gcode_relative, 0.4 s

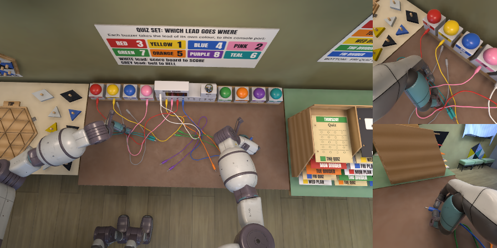R 650 -749 26, 32 -29 -90, -64 -76 1, 0, tips 25 42 133, 28 68 135, 9 54 83. L 689 -100 83, 1 -63 -78, -39 -72 58, 10, tips 24 -36 133, 26 -80 135, 9 -54 93. Base. Camera 469 -406 1236, 22 0 -98, 3 -100 1

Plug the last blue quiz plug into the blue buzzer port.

T1 G91 G1 X-15.7 Y13.6 Z35.5
T1 M100 (thumb) 0.2 1.1 -0.5
T1 M100 (index) 0.0 -1.8 -1.0
T1 M100 (middle) 0.0 2.4 -2.9
T2 G91 G1 X0.0 Y0.0 Z0.0 A0.0 B0.0 C0.0 S10.2
